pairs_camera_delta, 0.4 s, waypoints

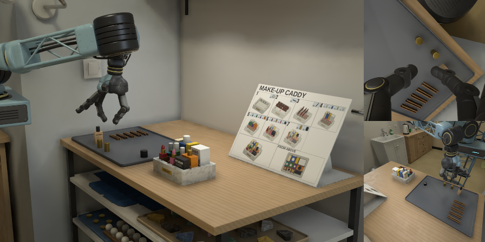R -283 -14 1904, -14 96 26, -95 -20 25, 24, tips 0 -25 176, 30 123 159, 0 22 179, -30 125 157. Camera 544, -1 -97 -22

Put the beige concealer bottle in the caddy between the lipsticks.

position x=-58 y=+0 z=+77 rotation rx=+0.5 ry=-9.8 rz=-0.8 grip=+1 thumb thumb_x=+0 thumb_y=+0 thumb_z=+0 index index_x=+0 index_y=+2 index_z=-2 middle middle_x=+0 middle_y=-1 middle_z=+0 ring ring_x=+0 ring_y=+0 ring_z=+0
